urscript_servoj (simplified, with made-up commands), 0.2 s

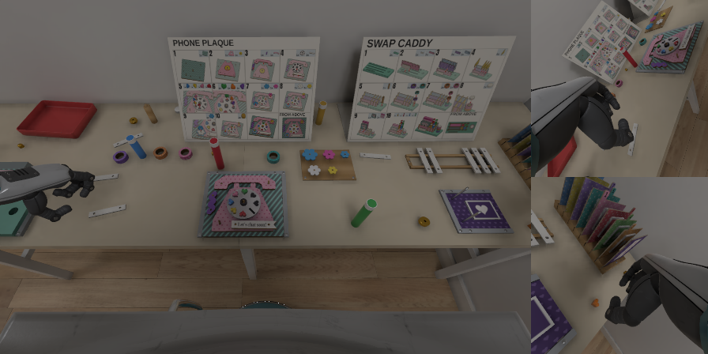R joints 1 49 24 76 18 -69 50, 352 -715 856, 0 1 -100, 30 -95 0, 14, tips 17 27 106, 17 67 108, 6 43 74. L joints 47 102 -71 127 80 -25 -2, 344 381 949, 0 1 -100, -86 50 0, 12, tips 17 -27 106, 18 -66 108, 6 -43 74. Torso joints 346. Base. Head 0 57. Camera 123 -4 1388, 54 0 -84, 0 -100 0
right: servoj([0.0223, 0.8508, 0.4227, 1.3244, 0.3185, -1.2030, 0.8737])
right: rq_move(219)
right: set_thumb([0.017, 0.027, 0.106])
right: set_index([0.017, 0.067, 0.108])
right: set_middle([0.006, 0.043, 0.074])
left: servoj([0.8217, 1.7875, -1.2402, 2.2190, 1.4020, -0.4295, -0.0307])
left: rq_move(222)
left: set_thumb([0.017, -0.027, 0.106])
left: set_index([0.018, -0.066, 0.108])
left: set_middle([0.006, -0.043, 0.074])
set_torso([0.346])
set_base([0.000, 0.000, 0.0000])
set_head([-0.0008, 0.9990])

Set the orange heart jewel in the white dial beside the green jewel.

right: servoj([0.0242, 0.8516, 0.4228, 1.3149, 0.3210, -1.1959, 0.8699])
right: rq_move(218)
right: set_middle([0.006, 0.044, 0.074])
left: servoj([0.8236, 1.7892, -1.2391, 2.2280, 1.3879, -0.4330, -0.0148])
set_base([0.001, 0.003, 0.0002])
